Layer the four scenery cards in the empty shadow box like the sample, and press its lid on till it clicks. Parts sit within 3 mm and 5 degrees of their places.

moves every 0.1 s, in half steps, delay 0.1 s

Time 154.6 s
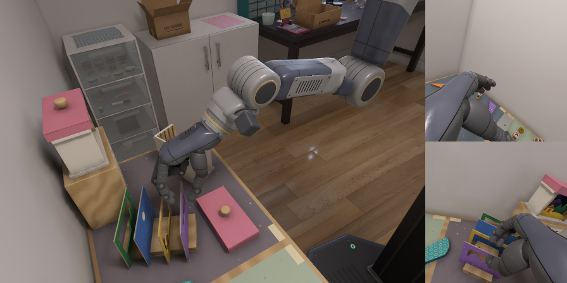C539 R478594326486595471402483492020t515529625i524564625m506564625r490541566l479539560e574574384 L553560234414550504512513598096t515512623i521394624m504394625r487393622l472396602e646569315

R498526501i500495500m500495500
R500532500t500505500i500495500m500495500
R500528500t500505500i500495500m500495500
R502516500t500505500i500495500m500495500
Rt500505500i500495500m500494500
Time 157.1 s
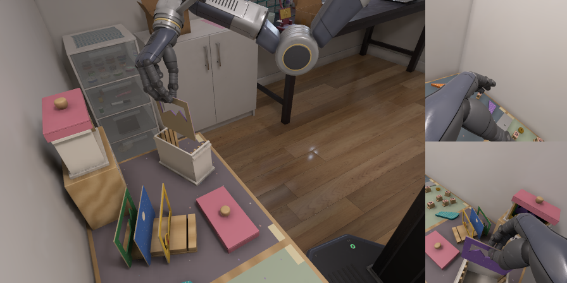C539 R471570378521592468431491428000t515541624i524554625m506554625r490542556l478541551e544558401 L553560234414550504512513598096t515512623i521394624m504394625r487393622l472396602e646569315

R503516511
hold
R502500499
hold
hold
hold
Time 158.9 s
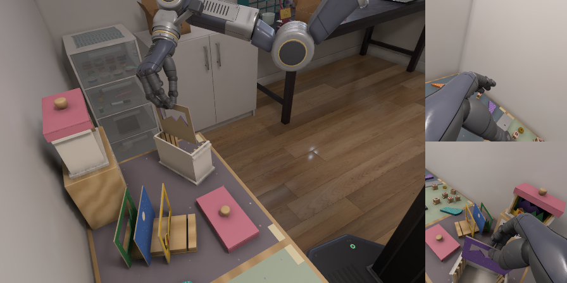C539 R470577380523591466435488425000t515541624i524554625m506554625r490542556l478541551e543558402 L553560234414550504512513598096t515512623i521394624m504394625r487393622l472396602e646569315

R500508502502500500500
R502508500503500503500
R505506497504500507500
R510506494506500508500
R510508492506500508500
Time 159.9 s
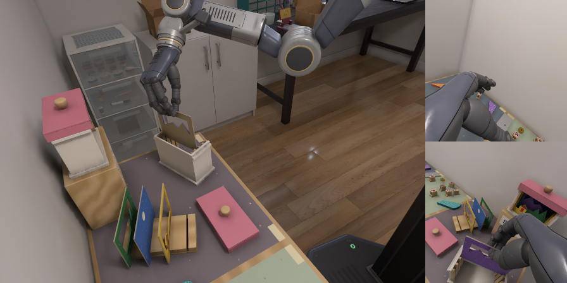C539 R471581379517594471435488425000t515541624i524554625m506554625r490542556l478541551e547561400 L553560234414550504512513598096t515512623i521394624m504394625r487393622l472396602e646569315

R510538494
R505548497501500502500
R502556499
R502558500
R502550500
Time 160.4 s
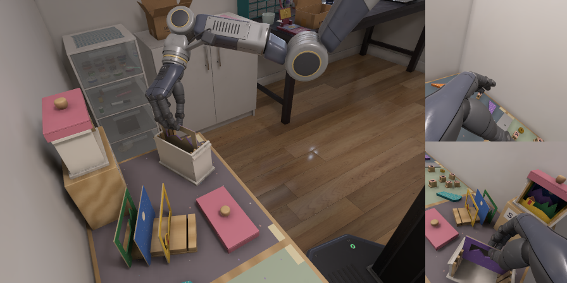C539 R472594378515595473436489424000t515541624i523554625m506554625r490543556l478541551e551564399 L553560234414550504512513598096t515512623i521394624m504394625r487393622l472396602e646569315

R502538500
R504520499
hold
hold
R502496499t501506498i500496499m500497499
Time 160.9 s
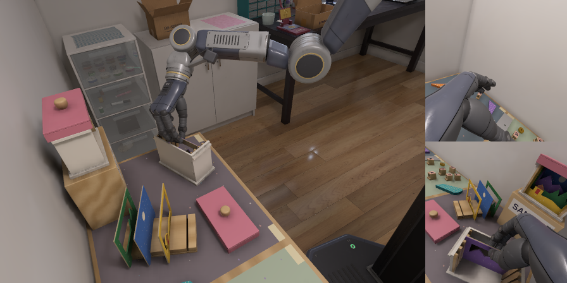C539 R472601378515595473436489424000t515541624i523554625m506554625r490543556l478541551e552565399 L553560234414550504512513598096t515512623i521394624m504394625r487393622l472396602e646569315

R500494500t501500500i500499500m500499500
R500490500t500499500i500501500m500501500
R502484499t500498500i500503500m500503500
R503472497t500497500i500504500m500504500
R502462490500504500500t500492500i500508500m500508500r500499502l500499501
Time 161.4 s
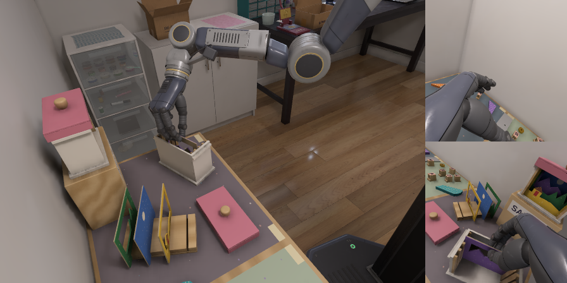C539 R472597378515595473436489424004t515537624i523557625m506557625r490543556l478541551e552564399 L553560234414550504512513598096t515512623i521394624m504394625r487393622l472396602e646569315

R502458469500514502500t500492500i500508500m500508500r500499504l500498505
R502464445500524502500t500494500m500506500l500499504
R500478428500532502500t500497500m500503500r500499506
R500492421499534504500t500498500i500501500l501500502
R500500419499534506500r500499505
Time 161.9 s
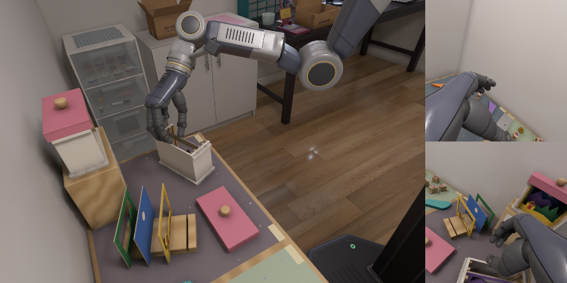C539 R471590363507595471421487440021t515529624i523565625m506565625r490541563l478540556e559569392 L553560234414550504512513598096t515512623i521394624m504394625r487393622l472396602e646569315

R500500419499536504500r500500502l500500502
R500500421499536504500r500500502l500500502
R500498421499536504500
R500498419499534504500l500500502
R500498419499534506500
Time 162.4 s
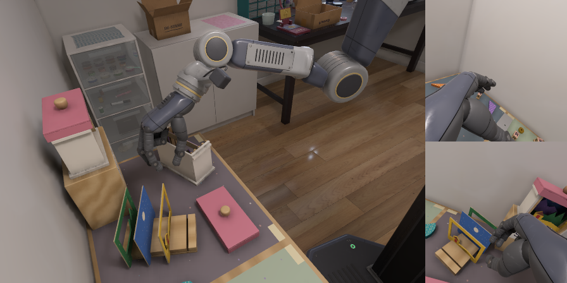C539 R469590341494595470406484469021t515528624i523565625m506565625r490540566l478540559e567572386 L553560234414550504512513598096t515512623i521394624m504394625r487393622l472396602e646569315

R499502423499534504500l501500501
R499504432497532503500
R499512454497522503500
R502522476500512502500
R502518492
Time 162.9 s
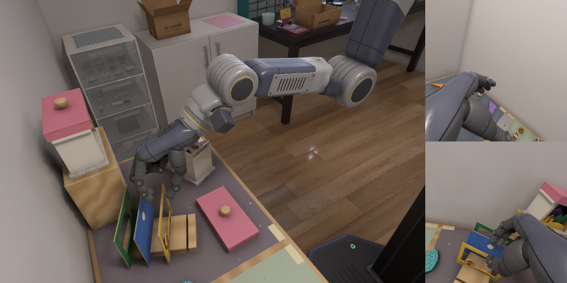C539 R469593326484595472402481492021t515528624i523565625m506565625r490540566l479540559e568572381 L553560234414550504512513598096t515512623i521394624m504394625r487393622l472396602e646569315

hold
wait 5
R501498502
hold
hold
hold
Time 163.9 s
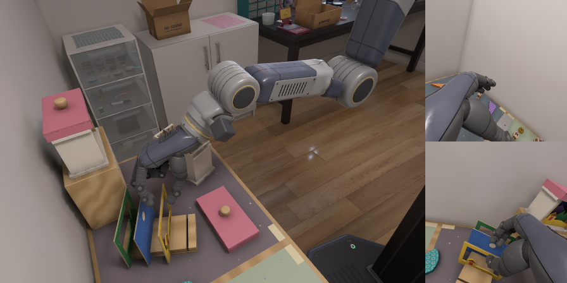C539 R469594326484595472402481492021t515528624i523565625m506565625r490540566l479540559e568572381 L553560234414550504512513598096t515512623i521394624m504394625r487393622l472396602e646569315

R500514502t500504500i500496500m500495500
R498528501498500501500
R500530502t500504500i500495500m500495500
R501526502t500504500i500495500m500495500
R502514500t500504500i500495500m500495500
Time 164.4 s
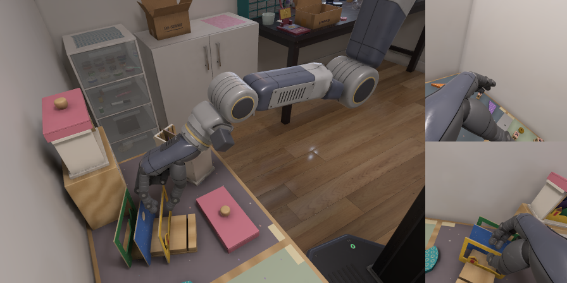C539 R468600326483594471402481493011t515533624i523559625m506559625r490540566l479540559e570572381 L553560234414550504512513598096t515512623i521394624m504394625r487393622l472396602e646569315

R502504500t500504500i500495500m500495500
Rt500504500i500495500m500495500
Rt500504500i500495500m500495500
Rt500504500i500496500
R502496500t500503499i500498499m500499499r500500499
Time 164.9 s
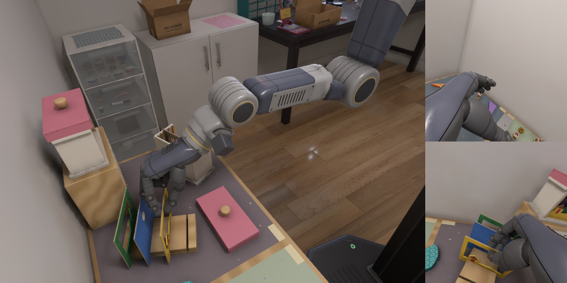C539 R468601326483594471402480493000t515537625i524553626m506552626r490540566l479540559e570572381 L553560234414550504512513598096t515512623i521394624m504394625r487393622l472396602e646569315

R502484500t501509497i499496498m500497498r500500498l500500498
R501466502t501514494i498494497m499494496r500500497
R503450513500492498500r500500497l500500497
R503442528499482496500t501513495i498492497m499493496r500500497
R504432542497474495500m500493497r500500497l501501498
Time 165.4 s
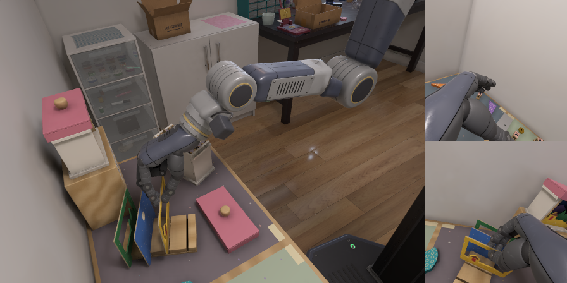C539 R468591329487594470403482487000t515539624i523552625m506552625r490540563l479540556e568572382 L553560234414550504512513598096t515512623i521394624m504394625r487393622l472396602e646569315

R504426550497468495500r500500497l501501498
R505424559498466493500i499493497r500500497l500501498e457486524
R507430570500466494500
R508440581500466494500r500501497l500500498
R510450589498468493500
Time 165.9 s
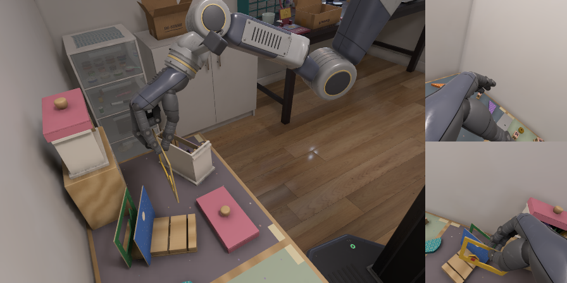C539 R470573346501594466410486458000t515539624i524551625m507552625r490541559l479541553e557568388 L553560234414550504512513598096t515512623i521394624m504394625r487393622l472396602e646569315

R511462596498470493500i498494498l500501498
R512474600498470493500
R511488602498470493500r499501499l500501499
R511498602499470496500
R511508594499472496500
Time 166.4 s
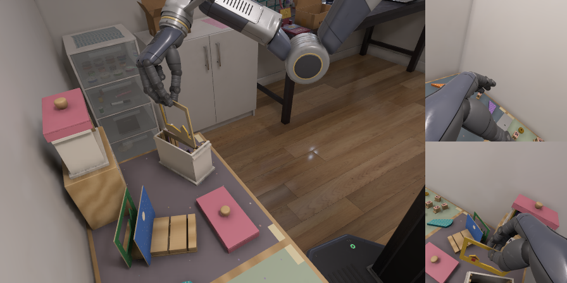C539 R473567373516593467425489434000t515539624i524552625m507552625r490542556l478542551e548562398 L553560234414550504512513598096t515512623i521394624m504394625r487393622l472396602e646569315

R510514583499474496500t502514495r500501499
R507522553499482496500
R504526524
R503518505
R502504499502500500500
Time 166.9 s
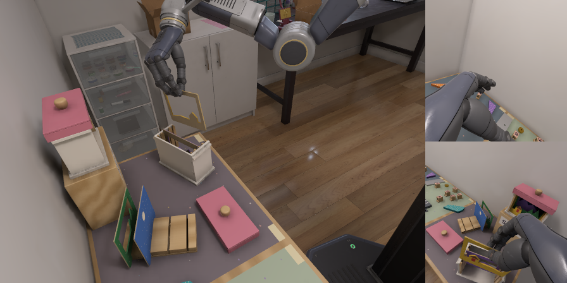C539 R475572386523592468434490425000t515539624i524552625m507552625r490543556l478542551e545559404 L553560234414550504512513598096t515512623i521394624m504394625r487393622l472396602e646569315

hold
hold
hold
hold
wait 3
R501502496495500503500
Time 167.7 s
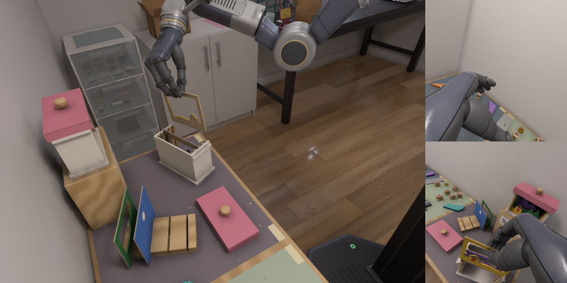C539 R475572385523592469434491425000t515539624i524552625m507552625r490543556l478542551e545559404 L553560234414550504512513598096t515512623i521394624m504394625r487393622l472396602e646569315

R499506496493500504500
R500510498493500502500
R502510499
R502512500
R502512500
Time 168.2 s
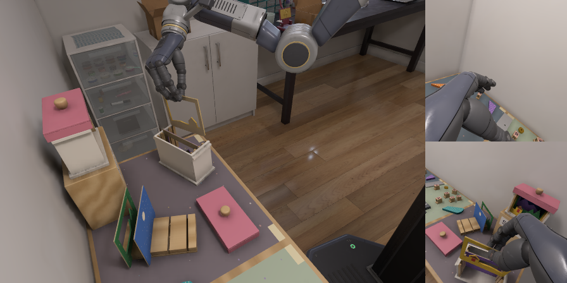C539 R474575385521591465435486426000t515539624i524552625m507552625r490543556l478542551e546560403 L553560234414550504512513598096t515512623i521394624m504394625r487393622l472396602e646569315

R502512500
R502510500
R500510500502500500500
R500508502501500502500
R502508499503500505500
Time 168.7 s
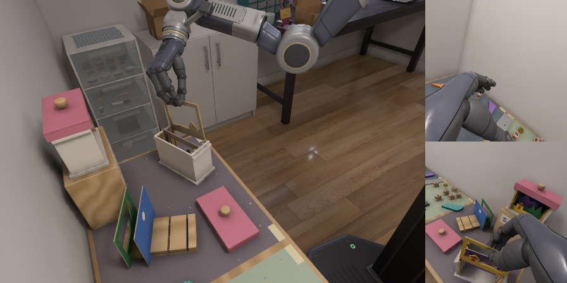C539 R474579385520592465435487426000t515539624i524552625m507552625r490543556l478542551e547560403 L553560234414550504512513598096t515512623i521394624m504394625r487393622l472396602e646569315

R507506496504500507500
R510506494506500508500
R510506494507500506500
R507506496
R502500499501500502500
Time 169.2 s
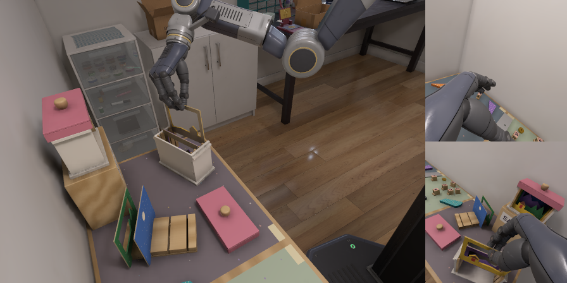C539 R475581384516594470435487425000t515539624i524552625m507552625r490543556l478542551e550563402 L553560234414550504512513598096t515512623i521394624m504394625r487393622l472396602e646569315

hold
hold
R505510497501500502500
R507522496503500503500
R505534495
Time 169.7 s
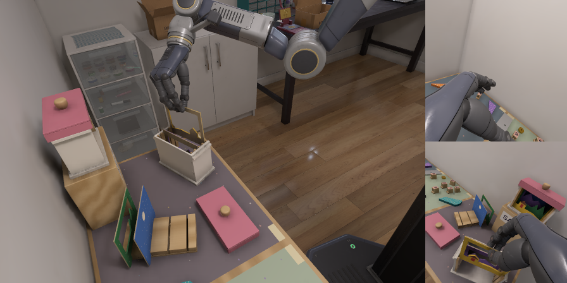C539 R475583384514595471435487425000t515539624i524552625m507552625r490543556l478542551e552564401 L553560234414550504512513598096t515512623i521394624m504394625r487393622l472396602e646569315

R502542499
R502552499
R502554500500500502500
R502546500
R504534501
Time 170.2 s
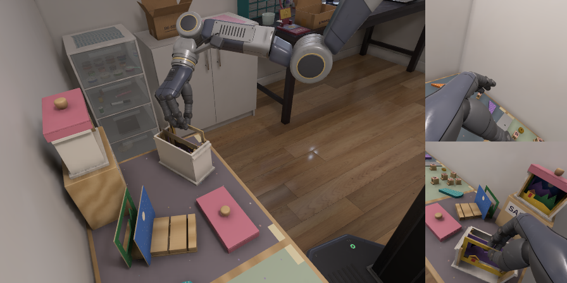C539 R475597384514595471436486425000t515539624i524552625m507552625r490543556l478542551e555566400 L553560234414550504512513598096t515512623i521394624m504394625r487393622l472396602e646569315

R502516500
R502504500t502513496i498493497
hold
hold
R502494499t502511497i499495498m499495498
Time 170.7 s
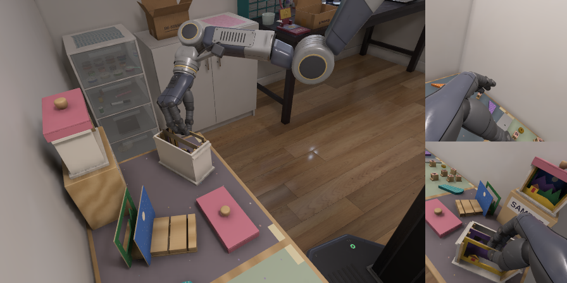C539 R475599384513595471436486425000t515539624i524552625m507551625r490543556l478542551e555566400 L553560234414550504512513598096t515512623i521394624m504394625r487393622l472396602e646569315

R502492499t501504499i500498499m500498499
R502490499t500499500i500501500m500501500
R502486499t500498500i500502500m500502500
R500474498t500497500i500503500m500503500
R500462492500504500500t500496500i500504500m500504500
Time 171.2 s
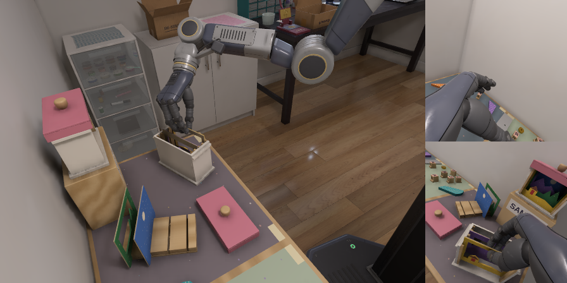C539 R475596384513595471436486425003t515536625i524554625m506554625r490543556l478542551e555566400 L553560234414550504512513598096t515512623i521394624m504394625r487393622l472396602e646569315

R494458466500514502500t500491500i500511500m500511500r500500503l501498503
R487466437500524502500t500493500m500510500r500499504l500499503
R482480419500530502500t500496500r500498507l500499504
R481494413499532504500r500499504l500499502
R480500410499534504500r500500503l500500502
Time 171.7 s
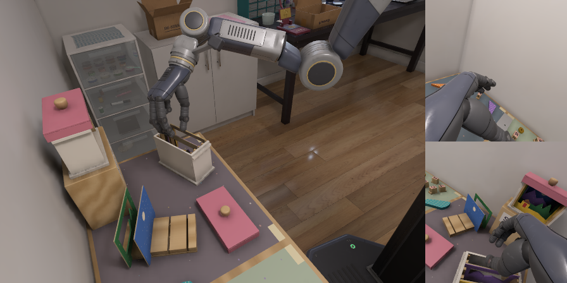C539 R471589367505595469421485441022t515528625i524565625m507565625r490541562l478540555e559569394 L553560234414550504512513598096t515512623i521394624m504394625r487393622l472396602e646569315

R480502410499536504500r500500502l500500502
R480502410499536506500r500500502
R480502410499536506500r500500502l500500502
R480500410499536504500l501500501
R480502408499534504500r500499501
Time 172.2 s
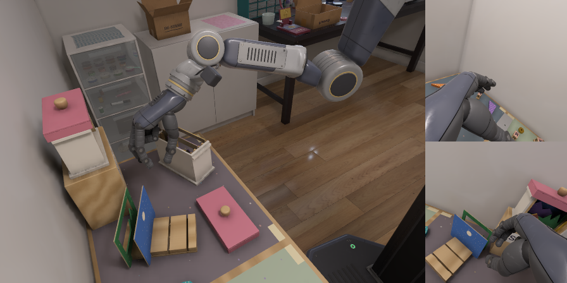C539 R464590342491595469406482470022t515528625i524565625m507565626r490541565l478540558e564571386 L553560234414550504512513598096t515512623i521394624m504394625r487393622l472396602e646569315

R481502413499534504500r500499501l501499501
R483504423499532504500
R489514448499522504500
R496524474500510502500
R500516494500504502500l500500501
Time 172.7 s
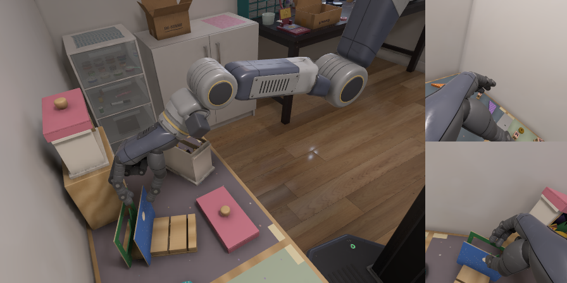C539 R459593325482594472403479492022t515528625i524565625m507565626r490540566l479539559e562569378 L553560234414550504512513598096t515512623i521394624m504394625r487393622l472396602e646569315

hold
hold
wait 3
R501500502
hold
hold
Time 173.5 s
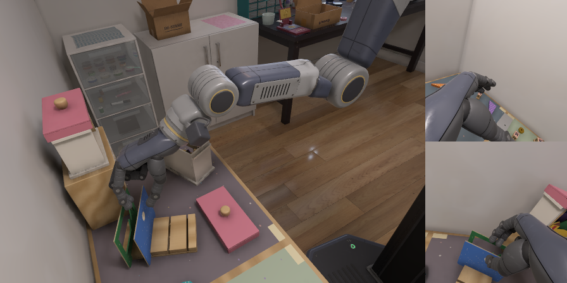C539 R459594325481594471403478492022t515528625i524565625m507565626r490540566l479539560e562569378 L553560234414550504512513598096t515512623i521394624m504394625r487393622l472396602e646569315

hold
R498512501498500500500t500506500i500495500m500494500
R496526501498502500500
R496532501t500506500i500495500m500494500
R500528502t500505500i500495500m500494500
R501516502t500505500i500495500m500494500
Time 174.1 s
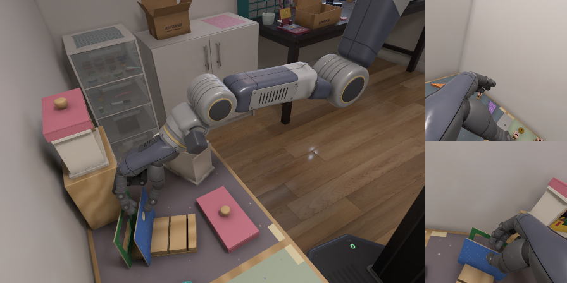C539 R458600325481594471403479493010t515534625i524560625m507559626r490540566l479539560e562570378 L553560234414550504512513598096t515512623i521394624m504394625r487393622l472396602e646569315

Rt499505500i499494500m500494500
Rt499505500i499494500m500495500
Rt500502499i500498499m500498499
Rt501507497i499498498m499497497r500500499l500500499
R502498500t501513495i499496498m499495497r500500497l501500497
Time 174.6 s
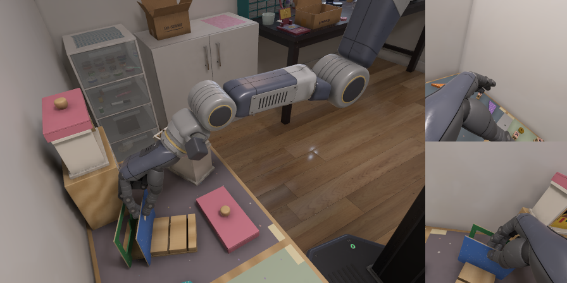C539 R458601325481594471403479493000t515538625i524554625m507553626r490540566l479539560e562570378 L553560234414550504512513598096t515512623i521394624m504394625r487393622l472396602e646569315

R502484500t502515495i499494498m499493497
R501466502500498500500i499494498r500500497l501500497
R504454509500492500500t501513495i498493497m500493496r500500497
R503446519499486498500r500500497l500500498
R504436532500478494500r500500497l500500498
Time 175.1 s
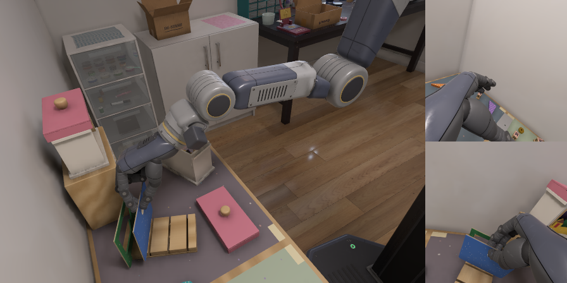C539 R458594327483594470403479490000t515540624i523553625m507552625r490540562l479539556e561569379 L553560234414550504512513598096t515512623i521394624m504394625r487393622l472396602e646569315

R506430541498470493500
R508432550498468493500t501514495i499495498r500501497l500501498
R508438556498468493500
R510450565498466493500
R514462576500466494500i499494498r500501499l500501498
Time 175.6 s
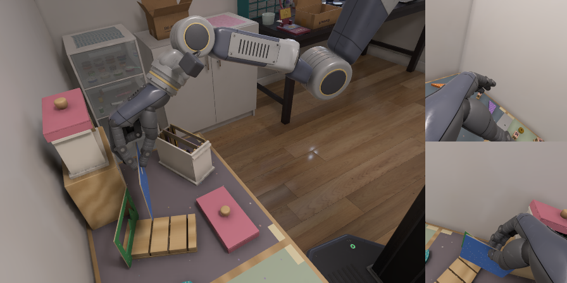C539 R460577339498594466408484464000t515540624i523554625m507552625r490540558l479540553e552565385 L553560234414550504512513598096t515512623i521394624m504394625r487393622l472396602e646569315

R515474586500468494500
R515480593498468493500
R517484595498468491500r499501499
R517486593498468491500
R517488587500470494500
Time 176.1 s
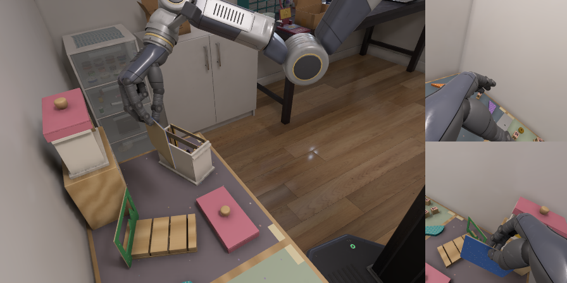C539 R465571363514593466423489438000t515540624i524553625m507552625r490542556l478541551e544559395 L553560234414550504512513598096t515512623i521394624m504394625r487393622l472396602e646569315

R516492576499474496500
R510506550499482496500
R506518524500492498500
R505516505
hold
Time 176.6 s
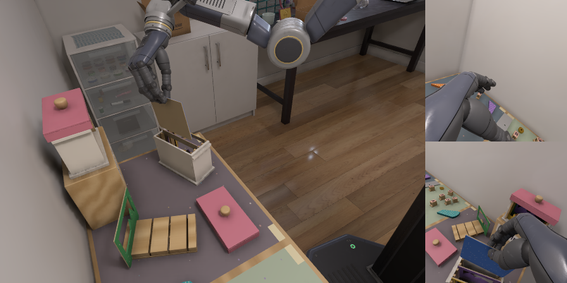C539 R468572378523592468434491425000t515540624i524553625m507552625r490542556l478541551e541556401 L553560234414550504512513598096t515512623i521394624m504394625r487393622l472396602e646569315

hold
hold
hold
hold
R502498499500498500500
hold
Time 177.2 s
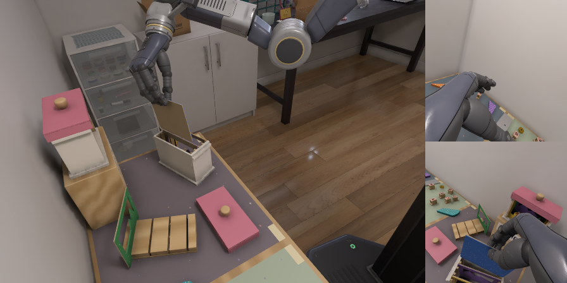C539 R468572377523592469434491425000t515540624i524553625m507552625r490542556l478541551e541556401 L553560234414550504512513598096t515512623i521394624m504394625r487393622l472396602e646569315

R502498499500500500500
hold
hold
R502502499495496503500
R500506498491492504500
R500510500493494504500
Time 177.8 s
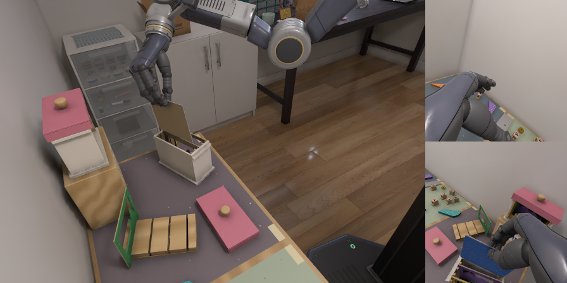C539 R467573377523591466437487424000t515540624i524553625m507552625r490542556l478541551e540555401 L553560234414550504512513598096t515512623i521394624m504394625r487393622l472396602e646569315

R502510500498498501500
R504512499
R504512499
R502512500
R500510500
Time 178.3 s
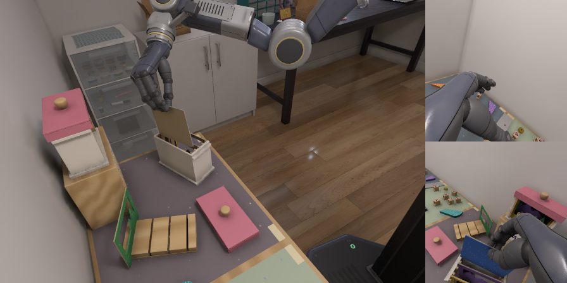C539 R467577377523591465438486423000t515540624i524553625m507552625r490542556l478541551e541556401 L553560234414550504512513598096t515512623i521394624m504394625r487393622l472396602e646569315

R500510502
R500508502501500502500
R502506500503500505500
R507506496504500507500
R510508494506500508500
